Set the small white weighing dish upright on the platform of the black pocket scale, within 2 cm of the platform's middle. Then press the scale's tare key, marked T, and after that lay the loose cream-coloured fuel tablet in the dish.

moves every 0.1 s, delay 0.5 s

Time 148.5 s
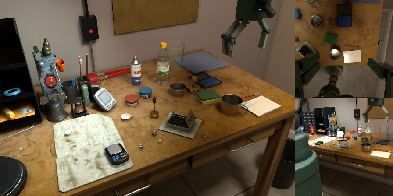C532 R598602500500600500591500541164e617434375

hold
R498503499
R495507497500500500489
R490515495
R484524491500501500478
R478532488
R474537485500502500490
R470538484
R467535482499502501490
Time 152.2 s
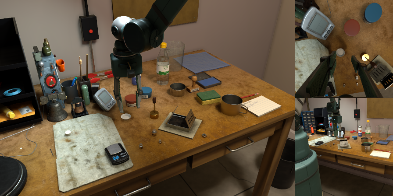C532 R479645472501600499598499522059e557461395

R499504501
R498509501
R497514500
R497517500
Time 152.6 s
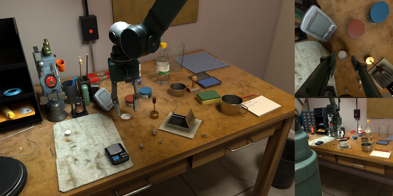C532 R477648472500600500598500522059e554464397

R498514500
R500510501
hold
R500501500
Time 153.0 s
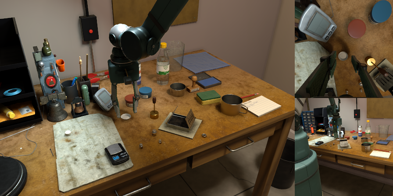C532 R476651473500600500598500522059e553465398

R500499499500500500480
R500500500
hold
hold
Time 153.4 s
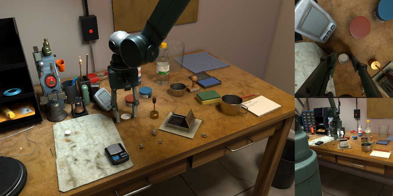C532 R476657473500600500598500522059e550469400

hold
hold
hold
hold
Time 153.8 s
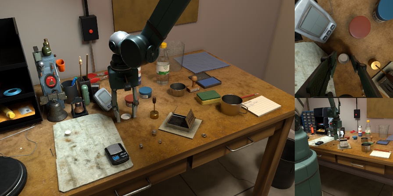C532 R476657473500600500598500522048e550469401

R500495499
R499488497
R499480491500501500500
R498475485
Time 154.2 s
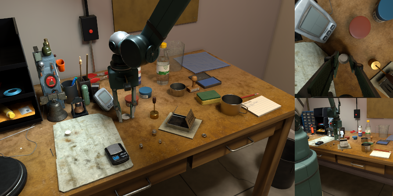C532 R476657473500600500598500522040e550469401

R497475477500502500500
R496480469500504500500
R494488459500505500500
R494495453500506500500
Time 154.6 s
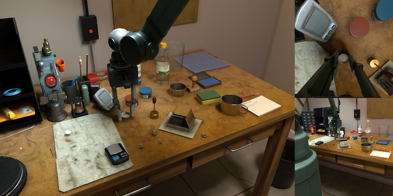C532 R475653472500600500598500522040e551467399

R493500451499506500500
R493501450499506500500
R493503450499506500500
R493504452498506500500
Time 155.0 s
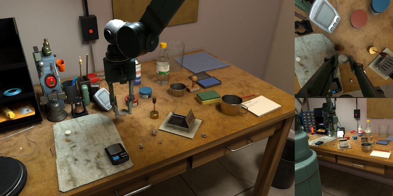C532 R474643460500600500598500517040e554459390

R494504457498505500500
R495503464
R497502475498501500500
R498502486
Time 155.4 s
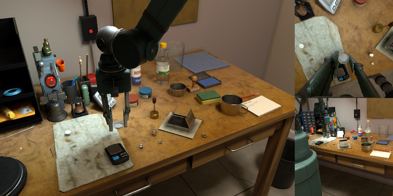C532 R471643438500600502600500508040e554454379

R499502494
hold
R500500500
hold
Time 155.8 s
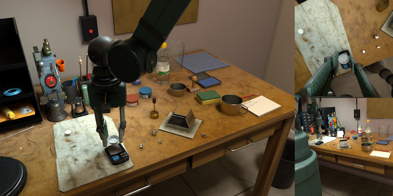C532 R468644420500600502600500502040e552452371

hold
R500502502
R500505502
R500508503
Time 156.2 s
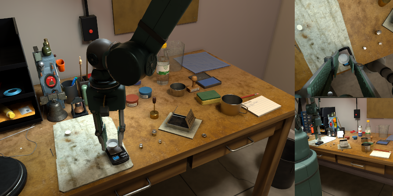C532 R468645418500600500600500502040e551452369

R500510502
R500508502
R500505500
R500503500
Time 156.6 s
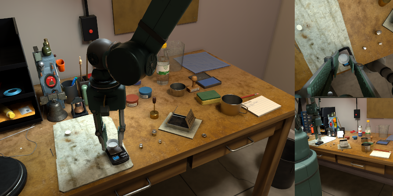C532 R468645418500600500600500502040e551452370

R500502500500500500510
R500501500
hold
hold
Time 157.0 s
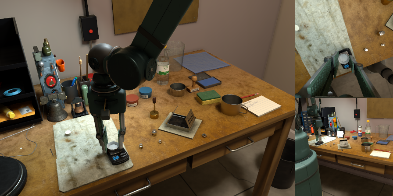C532 R468649419500600500600500502040e549454372

hold
hold
R500495500
R501490500
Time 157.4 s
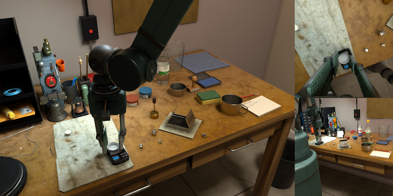C532 R468650419500600500600500502049e548455372

R504486499503504497500
R507485498506509493500
R509488496508511490500
R511493497508511489500
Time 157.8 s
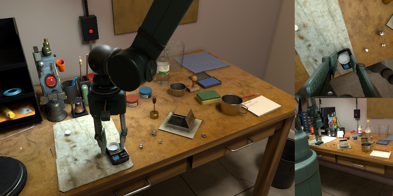C532 R468649419500600500600500502050e548455372

R512496496508511490500
R512498497508511490500
R512500496508511489500
R512500496507511489500
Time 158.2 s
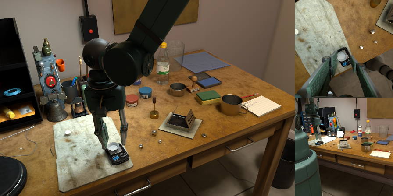C532 R470643418507600505599493493050e551452368

R513500495507511489500
R514501495507511489500
R511504496505509491500
R507505497503505494500
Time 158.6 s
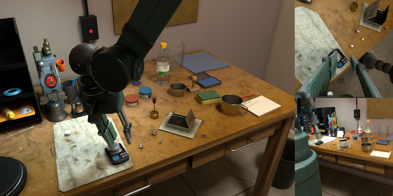C532 R475641416524596514595481474050e547453364

R503503499502502497500
hold
R501500500
hold
